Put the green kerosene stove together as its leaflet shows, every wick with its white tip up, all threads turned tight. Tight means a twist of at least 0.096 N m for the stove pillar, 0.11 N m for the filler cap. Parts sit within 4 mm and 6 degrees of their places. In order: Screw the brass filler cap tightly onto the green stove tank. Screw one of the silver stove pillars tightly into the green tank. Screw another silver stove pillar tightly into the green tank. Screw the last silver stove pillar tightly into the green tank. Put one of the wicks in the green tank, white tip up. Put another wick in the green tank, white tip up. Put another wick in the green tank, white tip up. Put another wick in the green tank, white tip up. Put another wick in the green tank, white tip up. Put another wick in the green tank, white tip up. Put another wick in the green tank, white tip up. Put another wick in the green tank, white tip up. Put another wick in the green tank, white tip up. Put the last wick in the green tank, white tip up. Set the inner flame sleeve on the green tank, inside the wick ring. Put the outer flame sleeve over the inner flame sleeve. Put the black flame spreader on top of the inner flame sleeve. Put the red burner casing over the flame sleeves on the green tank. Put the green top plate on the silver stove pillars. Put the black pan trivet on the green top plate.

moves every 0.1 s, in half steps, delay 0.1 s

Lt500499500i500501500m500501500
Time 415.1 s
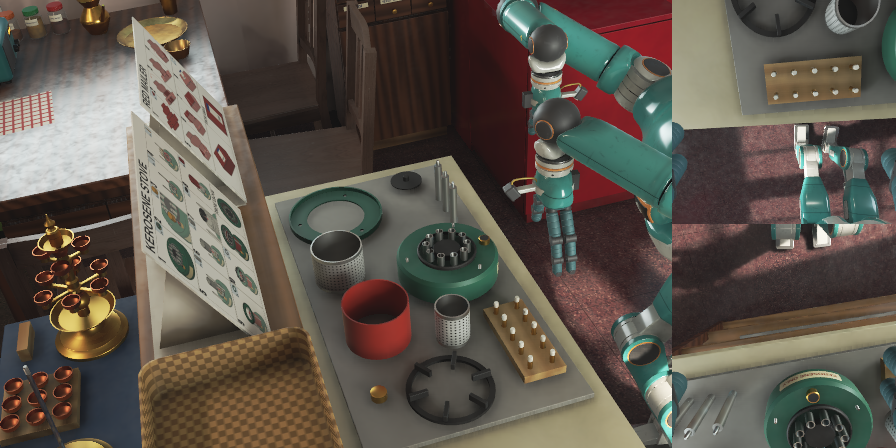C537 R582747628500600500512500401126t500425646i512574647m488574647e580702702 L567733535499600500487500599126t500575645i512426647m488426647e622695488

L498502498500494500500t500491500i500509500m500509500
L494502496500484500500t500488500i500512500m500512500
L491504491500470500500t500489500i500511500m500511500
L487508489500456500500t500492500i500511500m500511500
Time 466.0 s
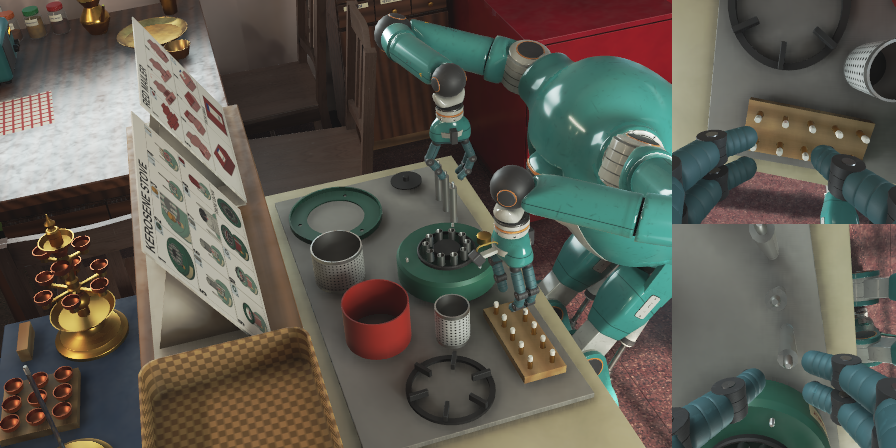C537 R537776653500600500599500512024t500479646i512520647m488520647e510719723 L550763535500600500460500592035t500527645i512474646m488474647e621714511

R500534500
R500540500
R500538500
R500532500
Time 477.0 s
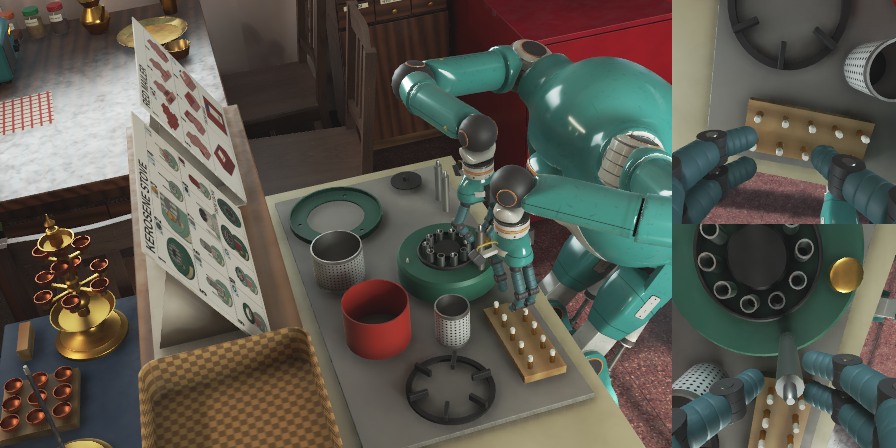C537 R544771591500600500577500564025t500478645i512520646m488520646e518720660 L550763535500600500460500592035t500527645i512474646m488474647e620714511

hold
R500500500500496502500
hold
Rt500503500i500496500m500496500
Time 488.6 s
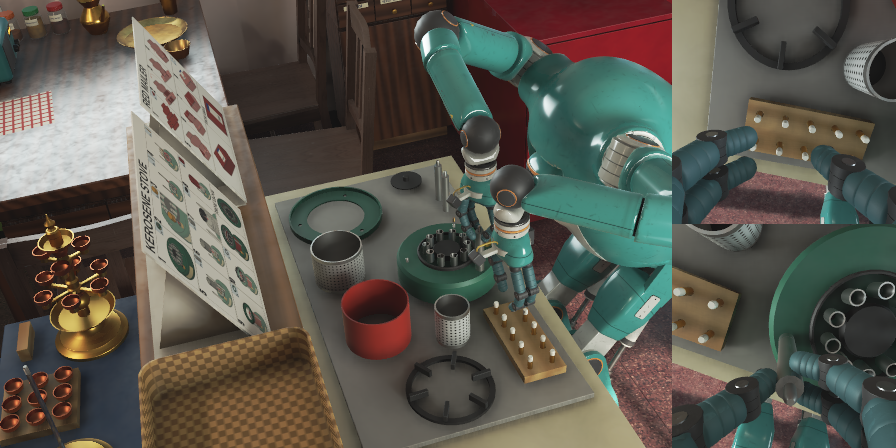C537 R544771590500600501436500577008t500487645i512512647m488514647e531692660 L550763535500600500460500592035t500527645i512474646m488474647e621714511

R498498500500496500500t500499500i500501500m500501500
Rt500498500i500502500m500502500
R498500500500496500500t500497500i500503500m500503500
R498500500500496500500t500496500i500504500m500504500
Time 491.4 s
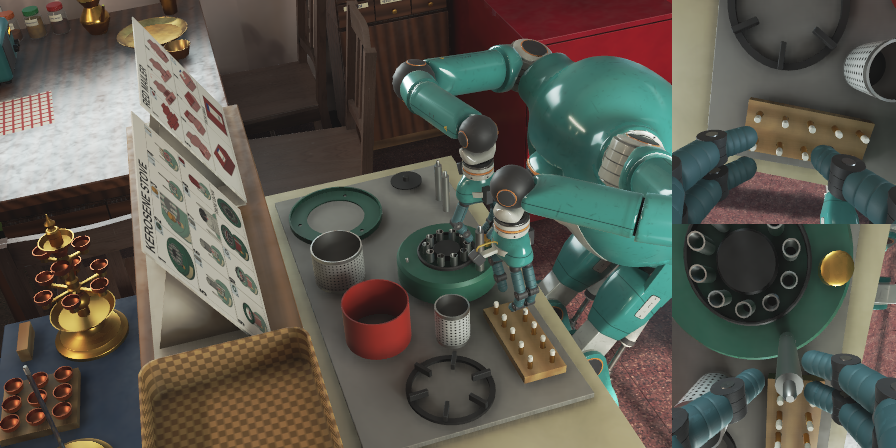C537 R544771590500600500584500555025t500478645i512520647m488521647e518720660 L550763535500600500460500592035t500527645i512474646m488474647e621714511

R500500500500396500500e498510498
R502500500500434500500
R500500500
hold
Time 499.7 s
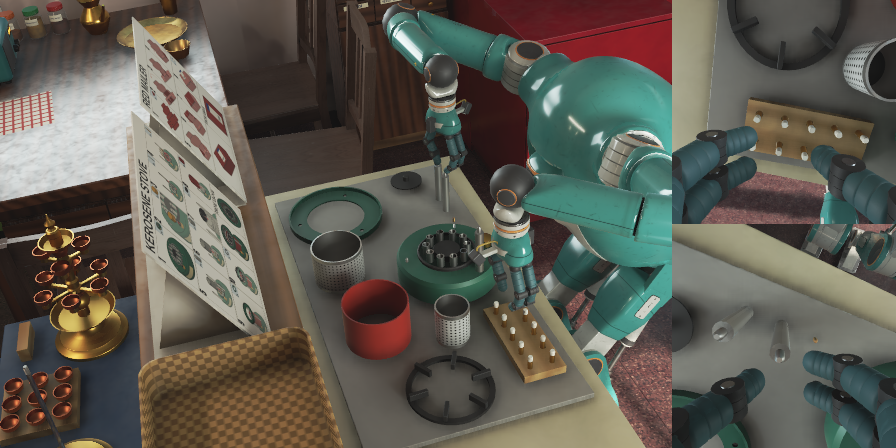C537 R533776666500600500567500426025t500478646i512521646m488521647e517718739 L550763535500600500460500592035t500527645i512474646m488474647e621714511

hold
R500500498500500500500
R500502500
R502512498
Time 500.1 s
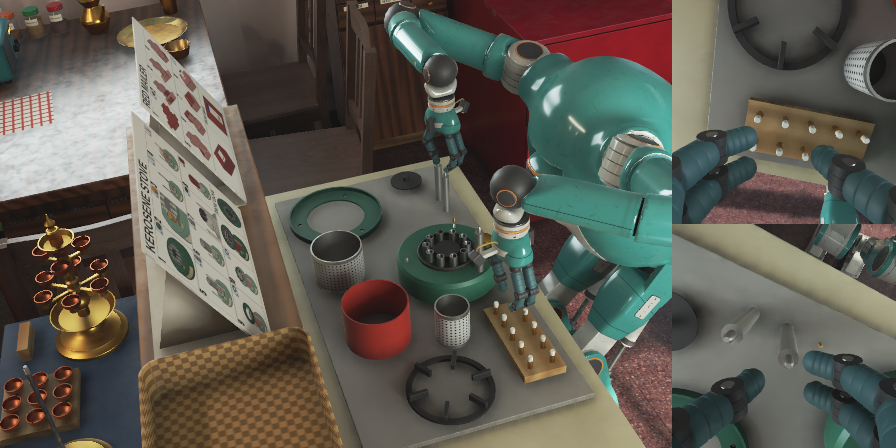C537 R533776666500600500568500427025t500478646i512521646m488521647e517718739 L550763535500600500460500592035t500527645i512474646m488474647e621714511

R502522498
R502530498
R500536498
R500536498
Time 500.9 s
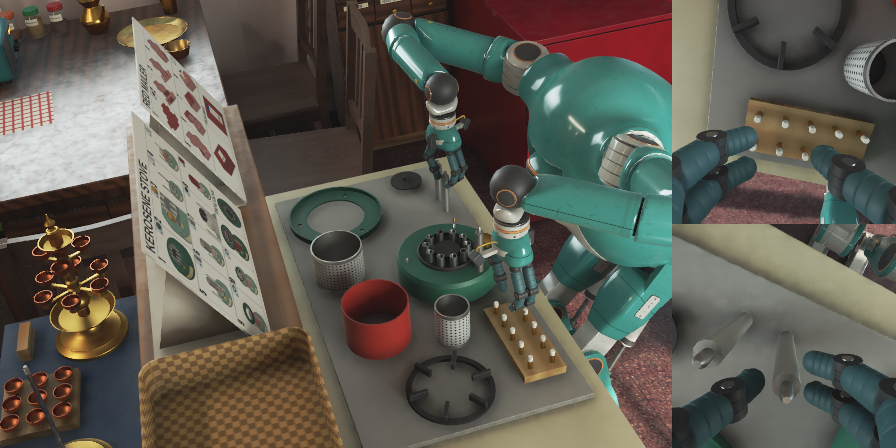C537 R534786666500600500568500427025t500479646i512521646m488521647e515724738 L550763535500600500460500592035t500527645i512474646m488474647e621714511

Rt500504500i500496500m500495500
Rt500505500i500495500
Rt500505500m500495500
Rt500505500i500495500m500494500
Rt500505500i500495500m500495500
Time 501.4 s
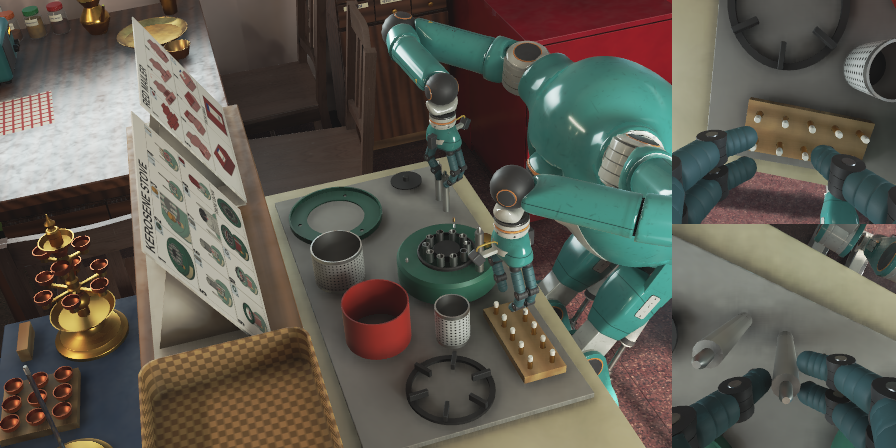C537 R534786666500600500568500427014t500484646i512516646m488515647e515724738 L550763535500600500460500592035t500527645i512474646m488474647e621714511

Rt500505500i500495500m500494500
Rt500500499i500500499m500494500
Rt500502499i500499499m500499499
Rt500506498i500496499m500498499
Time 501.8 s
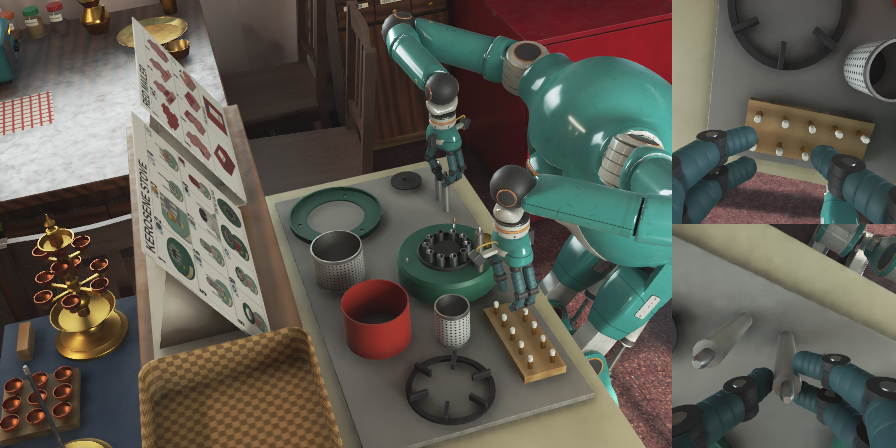C537 R534786666500600500568500427010t500485646i512514646m488511647e515724738 L550763535500600500460500592035t500527645i512474646m488474647e621714511

Rt500509497i500494499m500497498
R500498500500498500500m500495498
R500480500500486500500i500494498
R498460496500472500500
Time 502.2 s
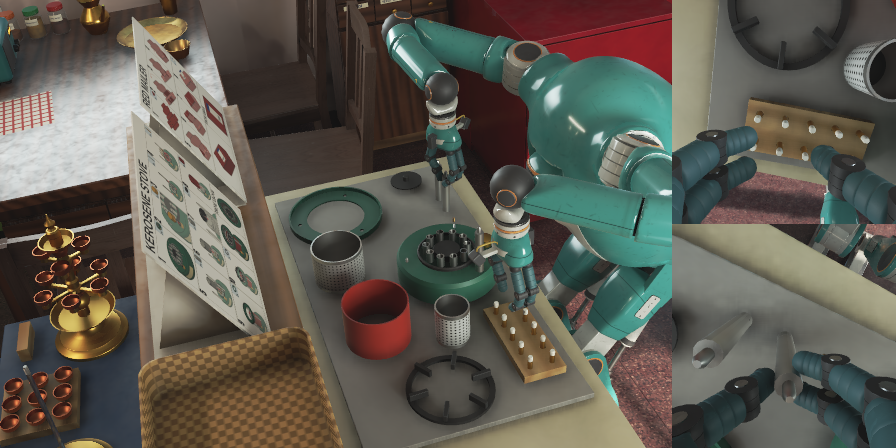C537 R534785666500600500571500430008t500487645i512514647m488511647e515723738 L550763535500600500460500592035t500527645i512474646m488474647e621714511

R490446477500452500500
R481442454500436500500i500493498m500495498e484480453
R471452428500428500500t500508497i500493497m500494497e474484426
R463466409500424500500i500492497
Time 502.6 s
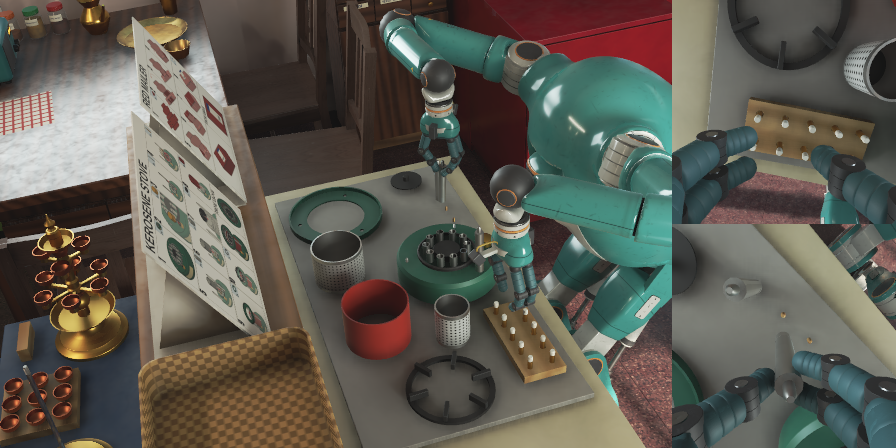C537 R529772654501600500597499474008t500487645i512513647m488511646e512719729 L550763535500600500460500592035t500527645i512474646m488474647e620714511

R459478401500426500500t500509497
R458482396500426500500
R458484396500426502500
R458484396500426502500e494502399
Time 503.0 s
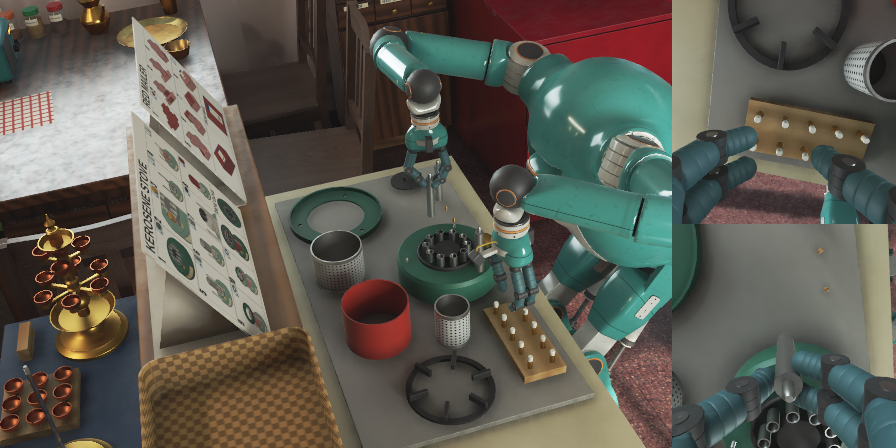C537 R520769634501600500597499523008t500487646i512513647m488511646e506722706 L550763535500600500460500592035t500527645i512474646m488474647e620714511

R458482396500426502500e501498402
R458484396498426502500e509496402
R458490398498426500500
R461494409498428502500
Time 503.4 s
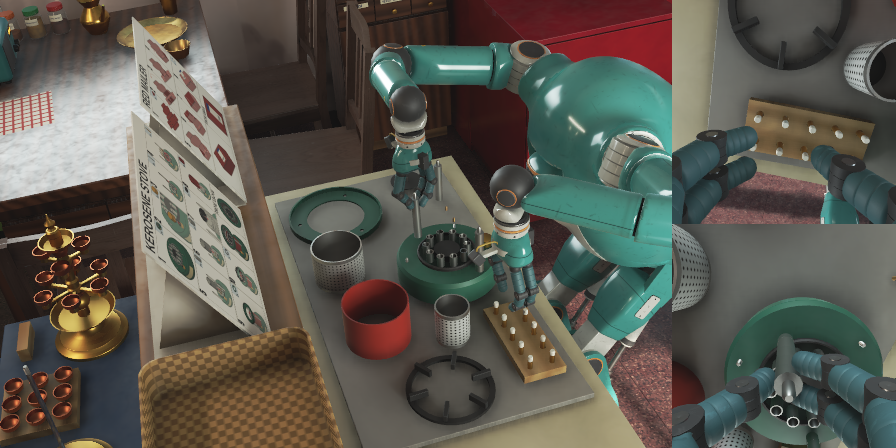C537 R510766608501600501565499576008t500487646i512513647m488511646e508721684 L550763535500600500460500592035t500527645i512474646m488474647e621714511

R473504434498442502500
R483512461498460502500
R491510485500480502500
hold
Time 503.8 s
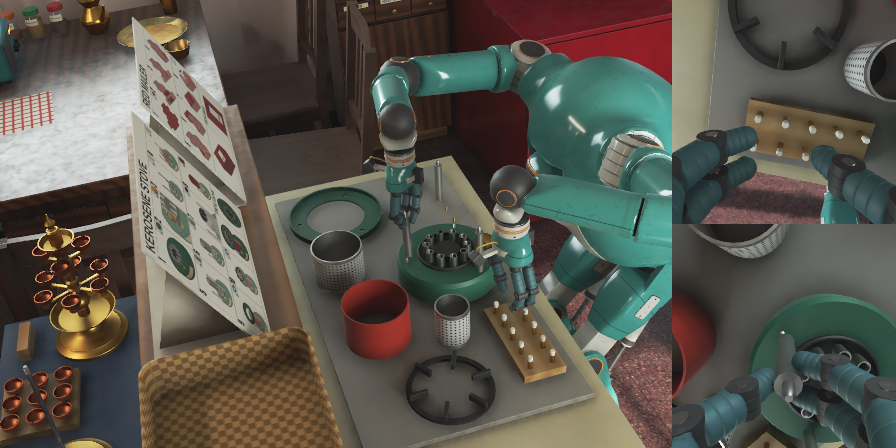C537 R507767601501600501544499590008t500487646i512513647m488511646e511723674 L550763535500600500460500592035t500527645i512474646m488474647e621714511

R500500500
hold
R500500500498500500500
R498504500
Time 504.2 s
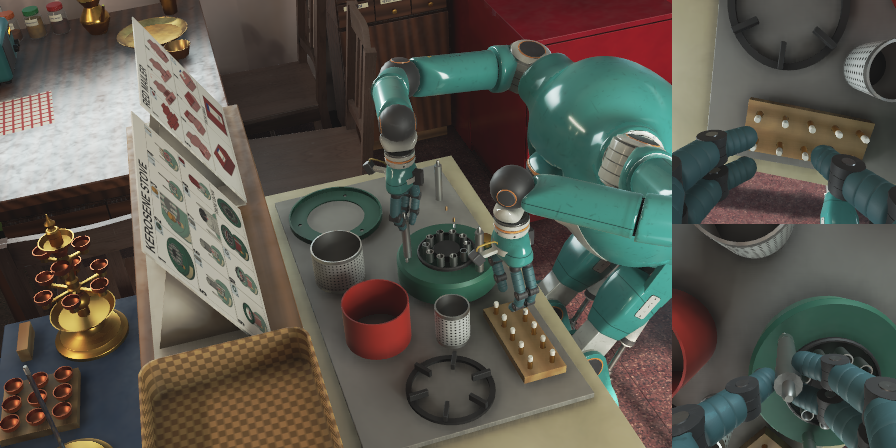C537 R507767601500600500544500590008t500487646i512513647m488511646e511723674 L550763535500600500460500592035t500527645i512474646m488474647e621714511

R496508500
R496510498
R500512498
R502512498
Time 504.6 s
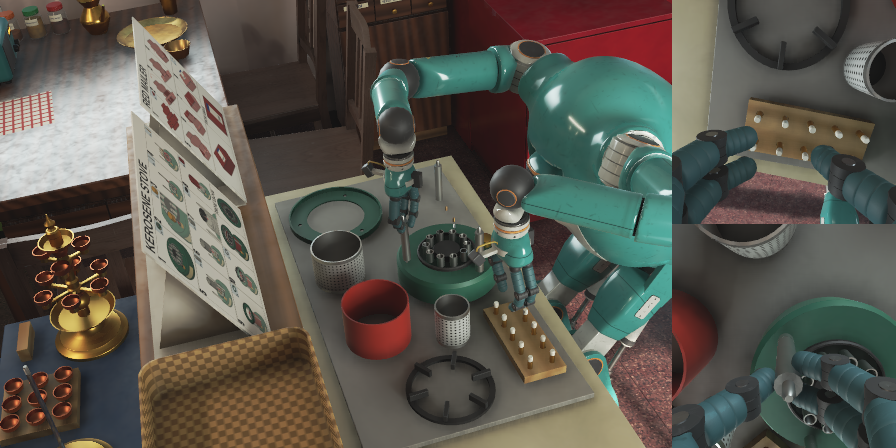C537 R506769600500600499544500590007t500487646i512513647m488510646e510724674 L550763535500600500460500592035t500527645i512474646m488474647e621714511

R500498500
R498498502
hold
hold
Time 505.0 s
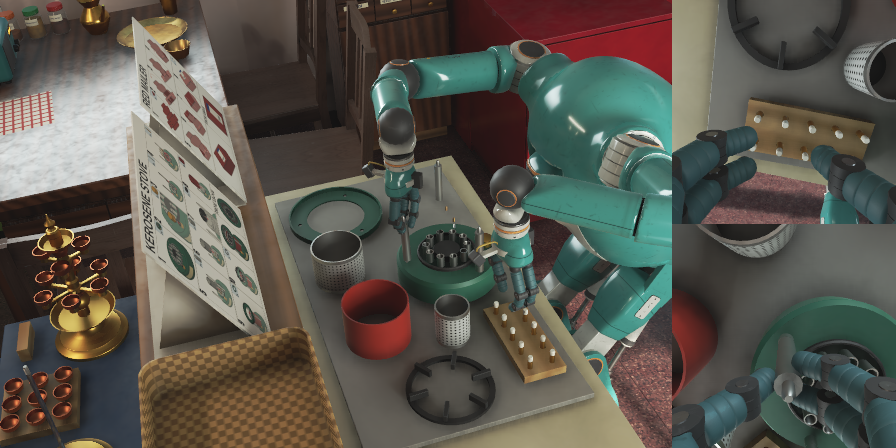C537 R506769601500600500544500590008t500487646i512513647m488511646e510724674 L550763535500600500460500592035t500527645i512474646m488474647e621714511

hold
Rt500509496m500495499
hold
R500494500
R500488500
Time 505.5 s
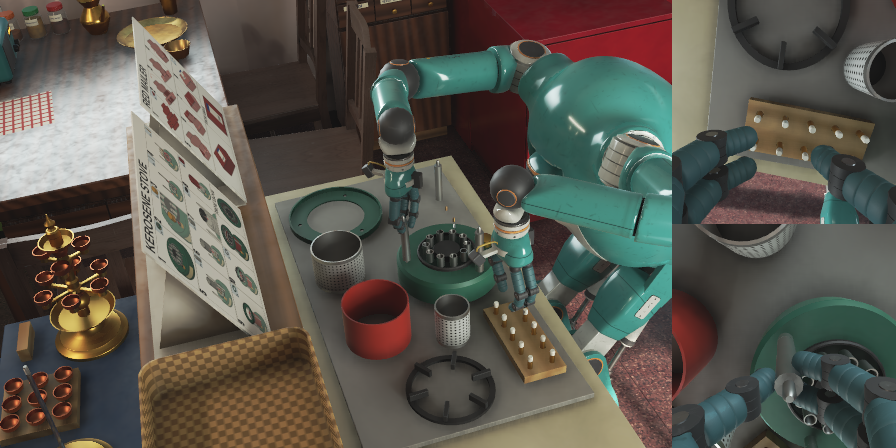C537 R506769601500600500544500590008t500487645i512513647m488511647e510724674 L550763535500600500460500592035t500527645i512474646m488474647e621714511

R500490500
R500496500
hold
hold
R502502500
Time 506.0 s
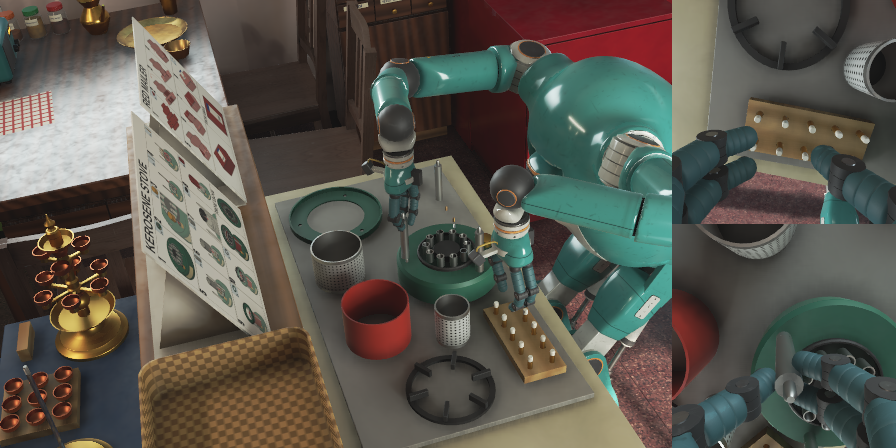C537 R506767601500600500544500590008t500487645i512514647m488511647e511724674 L550763535500600500460500592035t500527645i512474646m488474647e621714511

R504506502
R504510502
R502510500
R500510498
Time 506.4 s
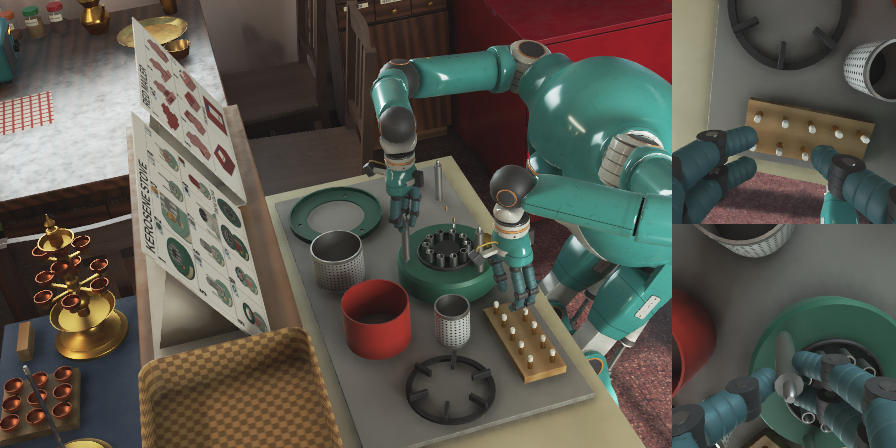C537 R507769601500600500544500590008t500487645i512514647m488511647e510725674 L550763535500600500460500592035t500527645i512474646m488474647e621714511

R498510498
R498510498
R500510498
R500500500
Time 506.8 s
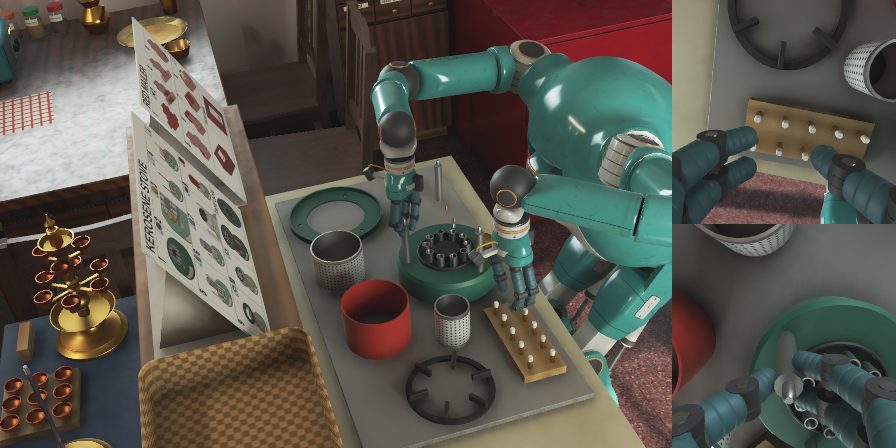C537 R507771600500600500544500590007t500488645i512514647m488511647e510726674 L550763535500600500460500592035t500527645i512474646m488474647e621714511

hold
hold
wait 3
R500500500500508500500
R500500500500548500500t500509496i500491496
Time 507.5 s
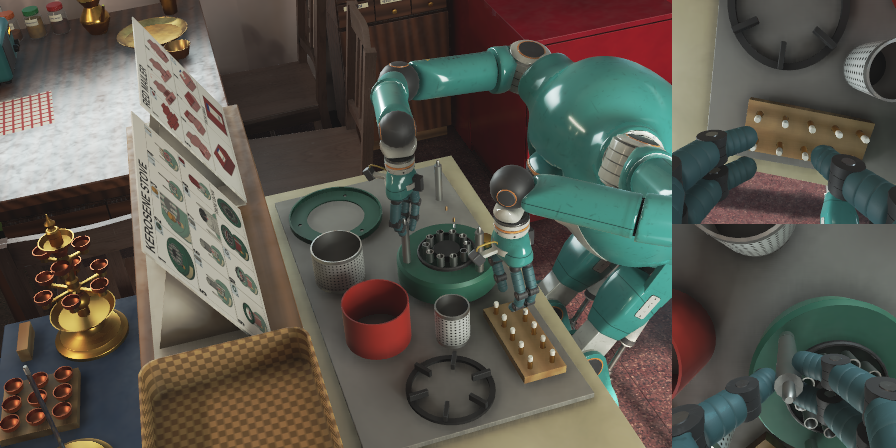C537 R507771600500600500546500589007t500488645i512513647m488511647e510726674 L550763535500600500460500592035t500527645i512474646m488474647e621714511

R500500500500590500500m500494497
R498500500500608500500e502490502
R498500500500610500500i500491497m500494498 Le500500500
R500500498500612500500
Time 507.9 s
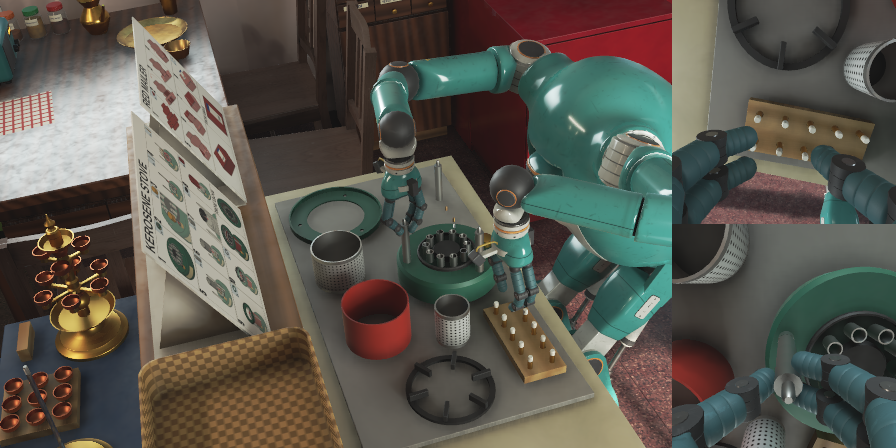C537 R506771601500600500594500534007t500487645i512513646m488510646e510725674 L550763535500600500460500592035t500527645i512474646m488474647e621713511

R500498498500612500500e502492500
R500498498500612500500 Le500500500
R500500498498612500500e500492502
R500498498500612500500
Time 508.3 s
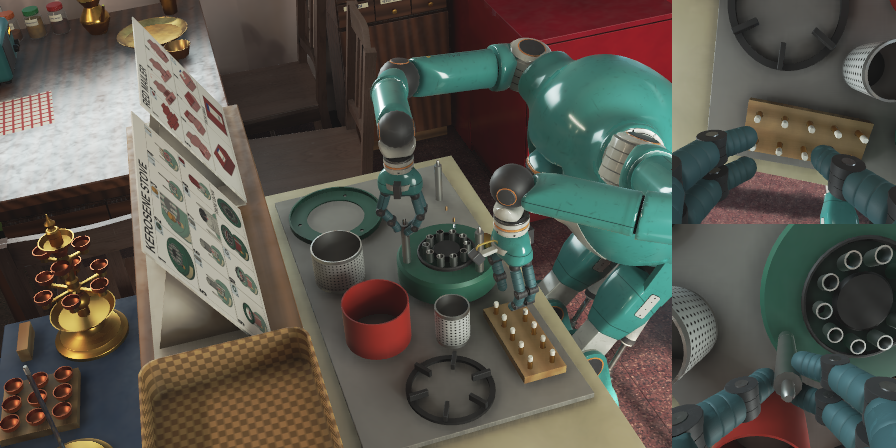C537 R506771601500600500587500452007t500487645i512513646m488509646e510724674 L550763535500600500460500592035t500527645i512474646m488474647e620714511

R500498498500612500500
R500500498500614500500t500510496m500497499e502488504
R500498498500614500500
R500498498500612502500
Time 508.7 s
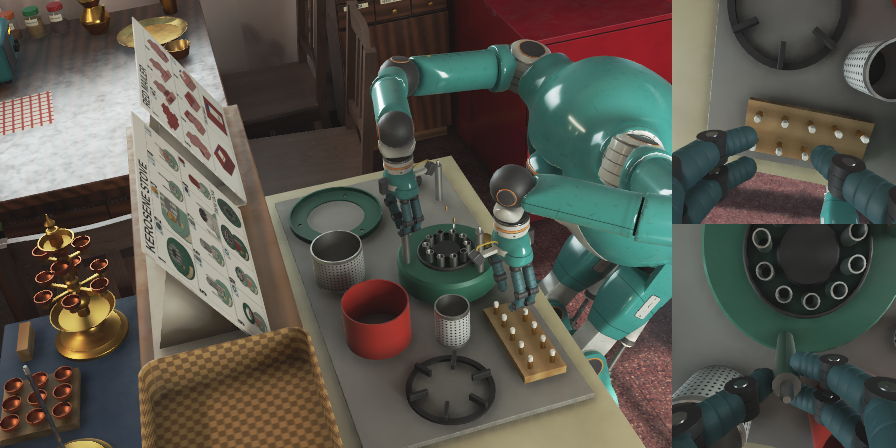C537 R506771601501600501520500402007t500486646i512512646m488509646e511722675 L550763535500600500460500592035t500527645i512474646m488474647e621714511

R498498498500610502500
R498498498498612500500e500490502
R498498498498614500500
R498498498500612502500e504486502
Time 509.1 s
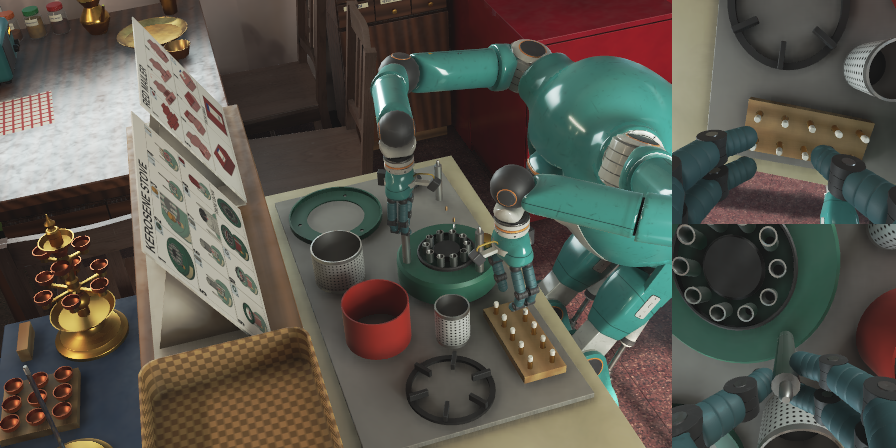C537 R506771602501600500449501414007t500486646i512512646m488509646e511720675 L550763535500600500460500592035t500527645i512474646m488474647e621714511

R498498498500612502500
R498498498500614502500e504484502
R498498498498614500500
R498498498498614500500
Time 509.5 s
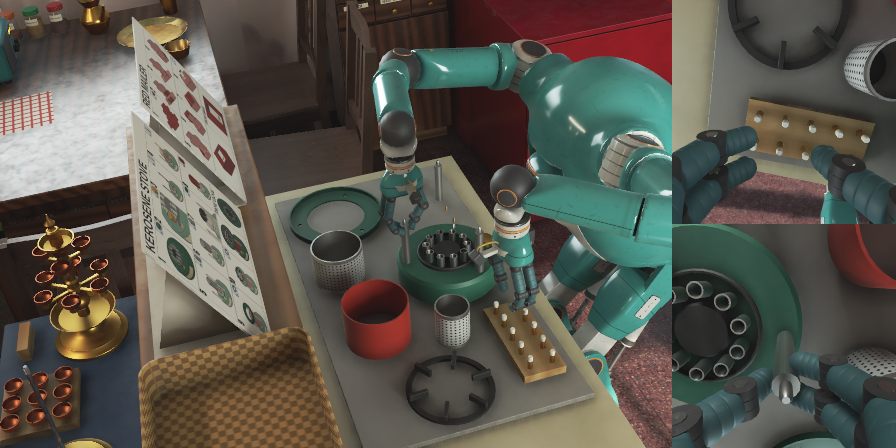C537 R507771602500600501402501481007t500486646i512512646m488509646e511717676 L550763535500600500460500592035t500527645i512474646m488474647e621714511

R498498498500612500500e504486496
R498498496500612502500
R498498498500612502500
R498498498500614500500e506482498
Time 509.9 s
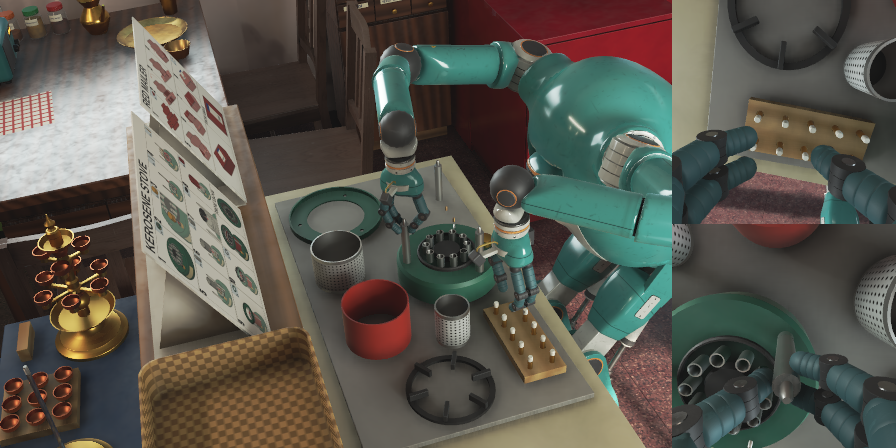C537 R507771601500600500428500570007t500486646i512512646m488509646e512715676 L550763535500600500460500592035t500527645i512474646m488474647e621714511

R496498498500604500500
R498498498500564502500
R498498500500524500500
R498498500500504500500
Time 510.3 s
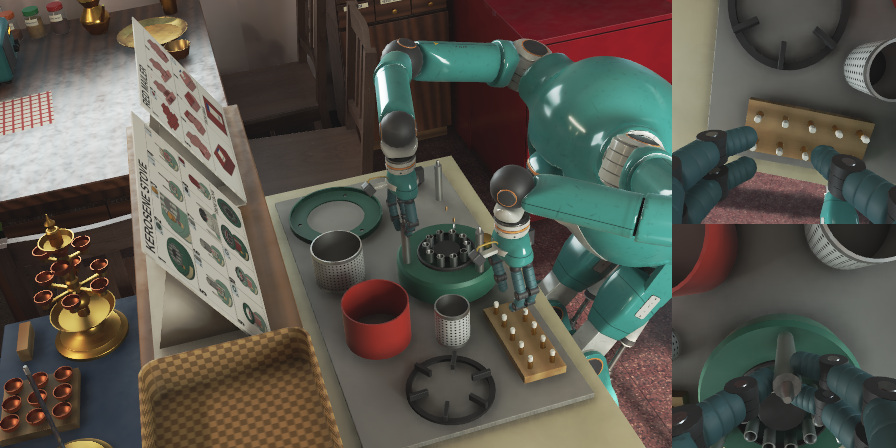C537 R507771601500600500470500595007t500487646i512512647m488509646e513713675 L550763535500600500460500592035t500527645i512474646m488474647e621714511

hold
Rt500508497i500494498m500497499
Rt500503499i500498499m500499499
R498498500500496500500t500499500i500501500m500501500
Rt500498500i500502500m500502500
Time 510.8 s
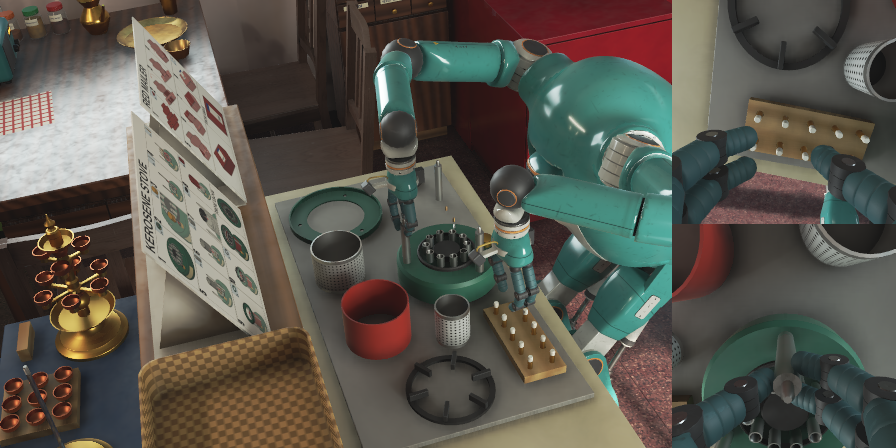C537 R507771601500600500470500596009t500486646i512514647m488510647e513713675 L550763535500600500460500592035t500527645i512474646m488474647e621714511

R498500500500496500500t500497500i500503500m500503500
R496500500500496500500t500496500i500504500m500504500
R496500498500488500500t500494500i500506500m500510500
R498500498500452500500m500510500
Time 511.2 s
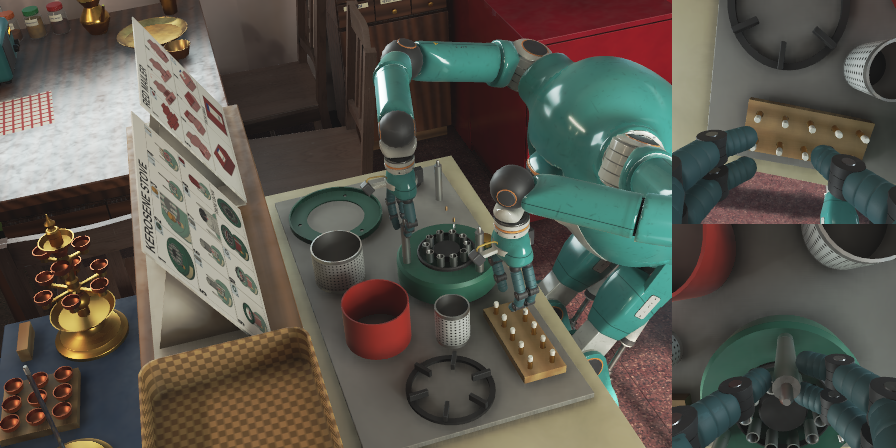C537 R506771601500600500466500594019t500481646i512518647m488516647e513713675 L550763535500600500460500592035t500527645i512474646m488474647e621714511

R500500500500412500500e498506498
R500500500500396500500i500501500m500502500
R500500500500392500500m500499500
R502502500500392500500
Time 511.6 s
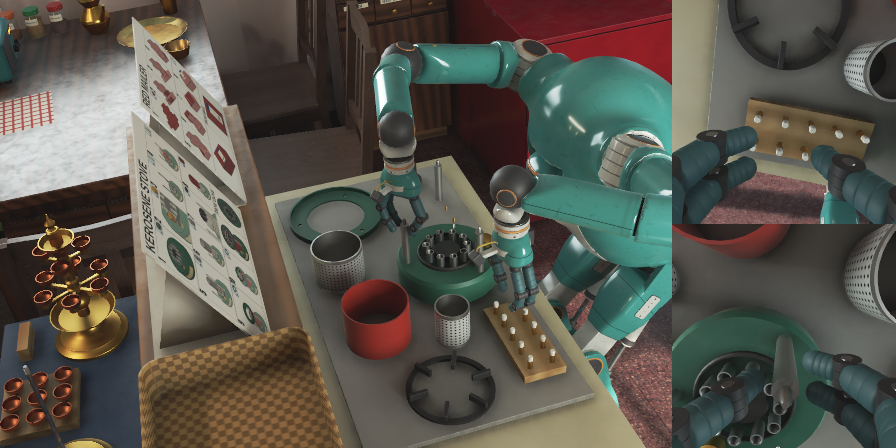C537 R506771601500600500412500547026t500478646i512521647m488522647e512716675 L550763535500600500460500592035t500527645i512474646m488474647e621714511

R500500502500392500500e496512502
R500500502500392500500
R500500502500392500500e498506500
R500500500500390500500
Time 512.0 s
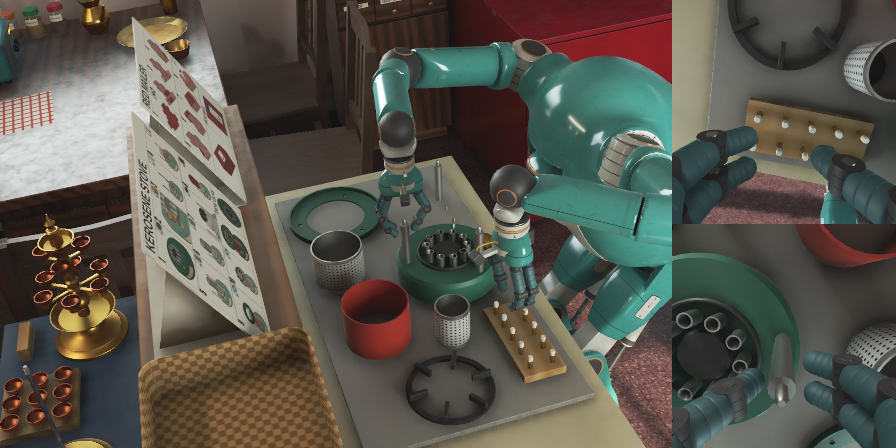C537 R506771601500600500405500467025t500478646i512521647m488521647e511718675 L550763535500600500460500592035t500527645i512474646m488474647e621714511

R500500500500394500500
R500500500500392500500
R498500502500392500500e498506500
R498500502500394500500
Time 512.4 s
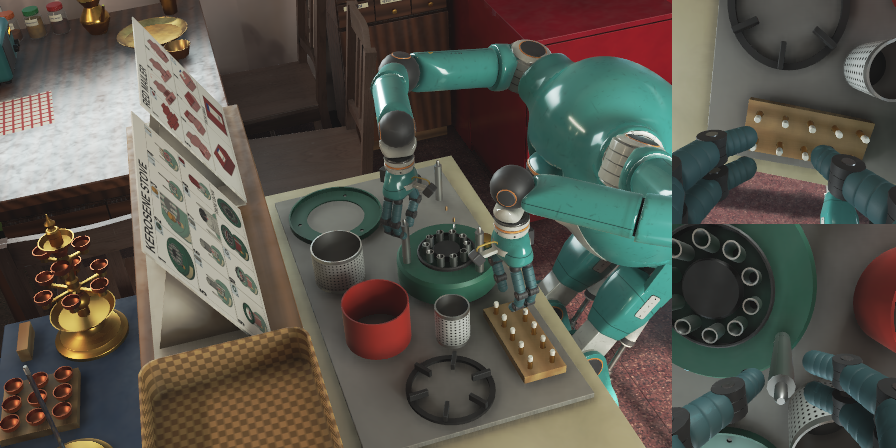C537 R506771601500600500459500409025t500478646i512521647m488521647e511720675 L550763535500600500460500592035t500527645i512474646m488474647e621714511

R500500500500392500500
R500502500500392500500
R498500500500392500500e498502498
R498500500500390500500
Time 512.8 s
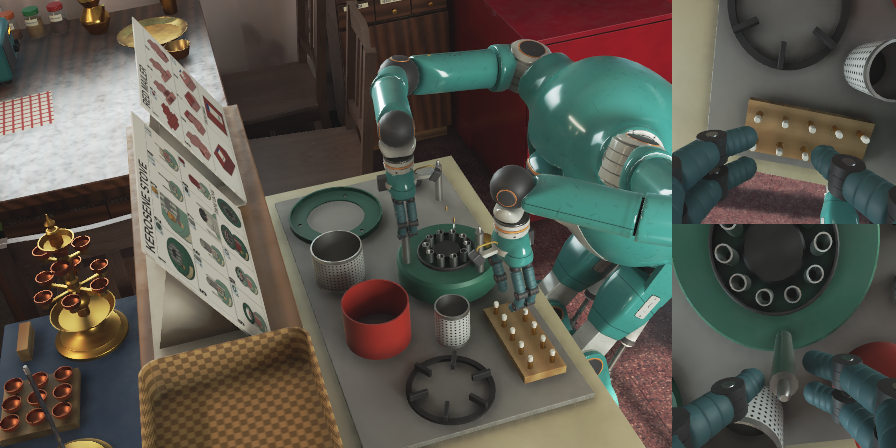C537 R506771601500600500538500408025t500478646i512521647m488521647e510722675 L550763535500600500460500592035t500527645i512474646m488474647e620714511

R500498500500392500500
R500498498500392500500
R500502498502392500500e502502496
R500502498500392500500
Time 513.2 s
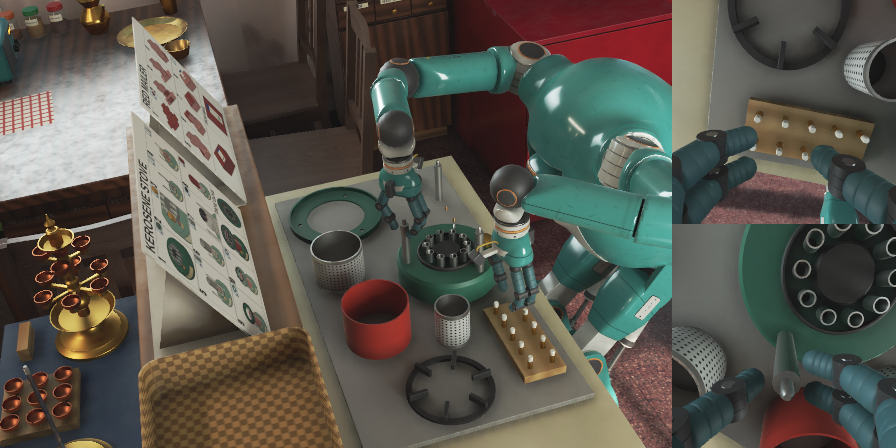C537 R506771601500600500594500465025t500478646i512521647m488521647e510724674 L550763535500600500460500592035t500527645i512474646m488474647e621714511

R500500498500392500500
R500504500500392500500
R498498500500400500500
R500500500500438500500e500498500
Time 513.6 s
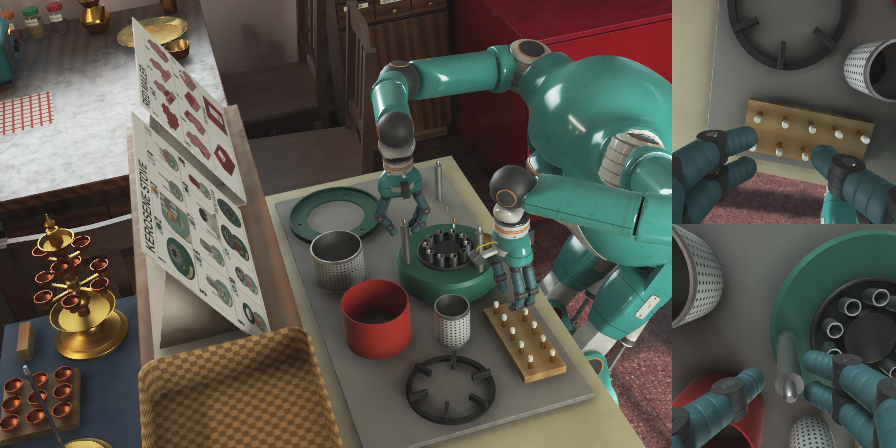C537 R506771601501600500588499548025t500478646i512521647m488521647e510726674 L550763535500600500460500592035t500527645i512474646m488474647e621714511

R500500500500478500500
hold
hold
Rt500505500i500495500m500496500
Rt500506500i500494500m500495500
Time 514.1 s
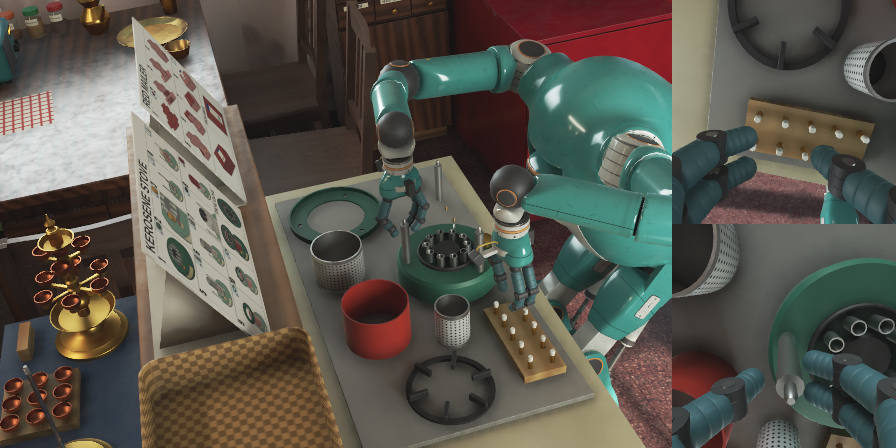C537 R506771601501600500586499551025t500478646i512520647m488521647e510725674 L550763535500600500460500592035t500527645i512474646m488474647e621714511

Rt500506500m500495500
Rt500506500i500494500m500495500
Rt500506500i500494500m500495500
Rt500506500i500499500m500495500
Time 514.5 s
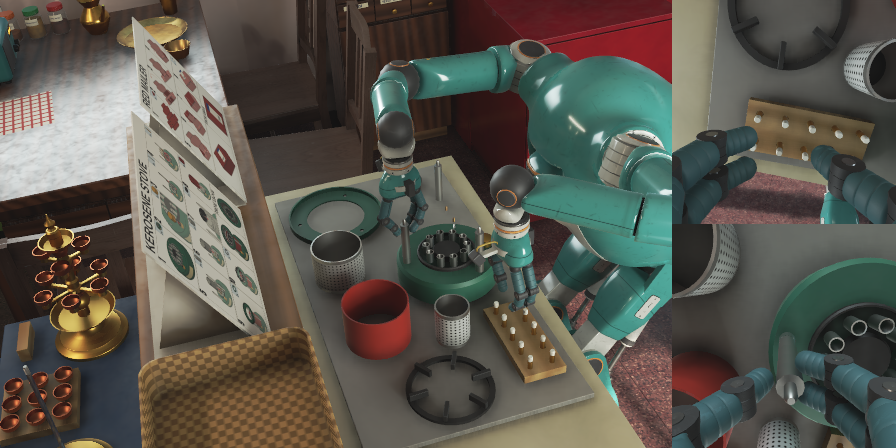C537 R506771601501600500586499551012t500486646i512515647m488515647e510725674 L550763535500600500460500592035t500527645i512474646m488474647e621714511

Rt500503499i500497499m500498499
Rt500506497i500494497m500496498
Rt500507496i500492497m500494497
hold
R500500500500508500500t500508497m500494498
R500500500500546500500
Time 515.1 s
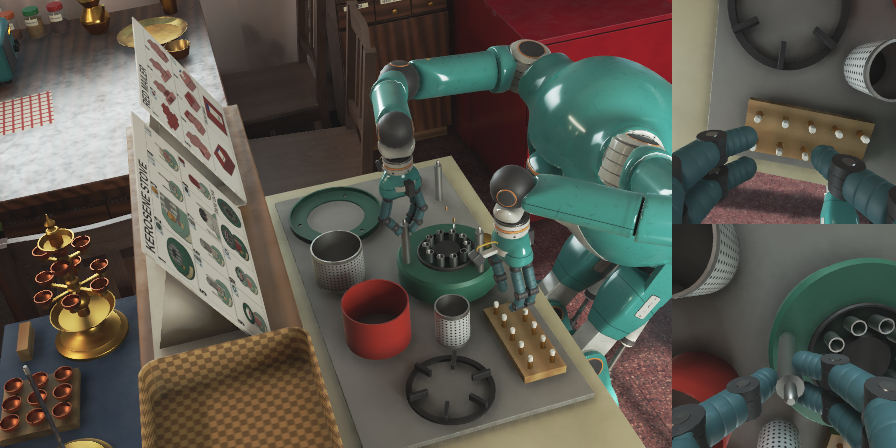C537 R506771601501600500586499550008t500488646i512513647m488514646e510725674 L550763535500600500460500592035t500527645i512474646m488474647e621714511

R500500500500586500500
R500500502500604500500e500492504
R502500500500608502500
R502500500500610502500t500508496i500492497m500493498
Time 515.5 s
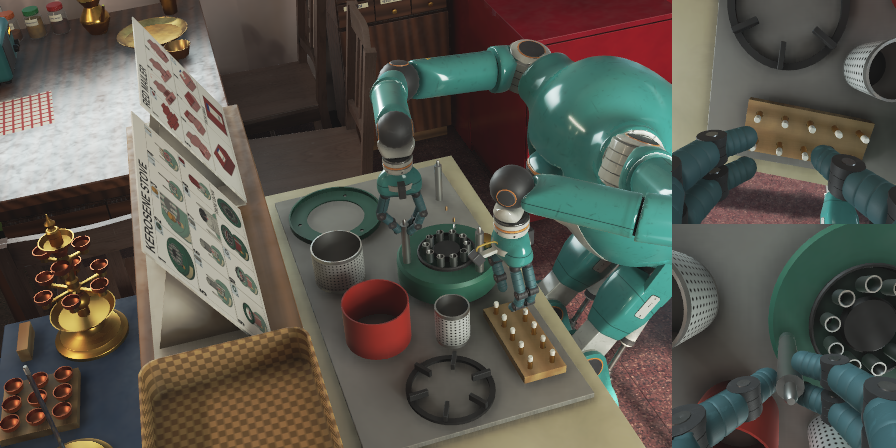C537 R506771601500600500599500489008t500488646i512513647m488513647e510724675 L550763535500600500460500592035t500527645i512474646m488474647e621714511

R502498500500610500500t500509496e500494500
R502500498500608498500t500510496i500491497 Le500502500
R502498498498608500500t500511495
R502498498498610502500
